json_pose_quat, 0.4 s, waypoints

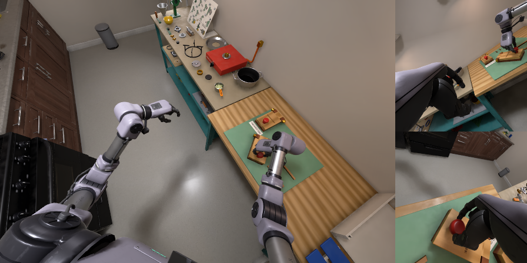R 565 -240 950, 1 -26 -96, 14 96 -26, 18, tips 14 24 124, 22 69 125, 5 44 66, -12 41 58, -27 38 54. L 499 275 1147, 28 -20 -94, -77 53 -34, 24, tips 15 -20 125, 23 -73 125, 5 -44 74, -11 -40 66, -27 -38 59. Base. Camera 217 24 1720, 40 17 -90, 38 -92 0
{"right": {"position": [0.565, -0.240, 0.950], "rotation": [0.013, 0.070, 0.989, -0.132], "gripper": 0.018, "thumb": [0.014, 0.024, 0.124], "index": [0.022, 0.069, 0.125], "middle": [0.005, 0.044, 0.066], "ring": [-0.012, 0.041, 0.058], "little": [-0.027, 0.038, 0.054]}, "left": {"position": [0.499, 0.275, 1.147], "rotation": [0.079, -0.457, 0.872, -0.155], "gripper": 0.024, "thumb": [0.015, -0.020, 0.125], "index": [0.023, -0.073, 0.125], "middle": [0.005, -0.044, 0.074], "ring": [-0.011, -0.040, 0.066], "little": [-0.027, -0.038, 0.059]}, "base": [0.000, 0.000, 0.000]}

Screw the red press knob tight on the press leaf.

{"right": {"position": [0.565, -0.244, 0.950], "rotation": [-0.045, 0.524, 0.842, -0.123], "gripper": 0.003, "thumb": [0.017, 0.037, 0.121], "index": [0.022, 0.056, 0.122], "middle": [0.005, 0.045, 0.063], "ring": [-0.012, 0.042, 0.056], "little": [-0.027, 0.039, 0.052]}, "left": {"position": [0.500, 0.275, 1.147], "middle": [0.005, -0.043, 0.074]}}
